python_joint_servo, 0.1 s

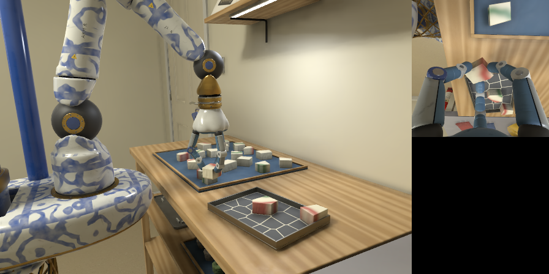R joints 10 7 -10 130 3 43 5, 367 -103 92, 1 2 -100, 88 -47 0, 33, tips 0 -25 146, 20 11 146, -23 13 146. Torso joints 527. Base. Camera 61 -760 310, 40 90 -19, 91 -41 -4
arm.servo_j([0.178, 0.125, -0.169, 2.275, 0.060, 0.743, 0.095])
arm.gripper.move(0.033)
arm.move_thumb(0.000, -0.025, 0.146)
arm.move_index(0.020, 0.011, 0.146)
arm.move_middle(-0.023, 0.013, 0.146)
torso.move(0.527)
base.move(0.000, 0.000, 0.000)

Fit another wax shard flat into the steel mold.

arm.servo_j([0.249, 0.175, -0.259, 2.234, 0.070, 0.741, 0.228])
arm.gripper.move(0.019)
arm.move_thumb(0.000, -0.019, 0.144)
arm.move_index(0.015, 0.009, 0.144)
arm.move_middle(-0.016, 0.006, 0.143)
